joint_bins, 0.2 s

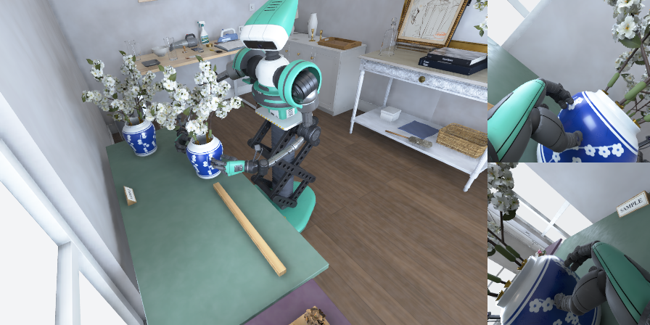R joints 64 50 -96 72 18 55 135, 502 -110 890, -33 94 0, 94 33 1, 49, tips 15 15 124, 24 79 126, 6 79 126, -10 40 66, -21 39 60. L joints -17 -7 7 111 99 -45 -19, 432 84 888, 31 -95 0, -94 -31 -18, 48, tips 15 -16 124, 24 -79 125, 6 -79 125, -10 -40 66, -21 -39 59. Torso joints 262. Base. Camera 785 1019 1591, -37 -71 -60, -85 52 -9

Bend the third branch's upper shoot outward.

128 136 128 127 129 134 129 179 128 125 128 128 131 128 128 131 128 128 128 128 128 128 128 129 150 130 126 148 132 129 183 128 132 128 128 125 128 128 125 128 128 128 128 128 128 128 128 128 128 128
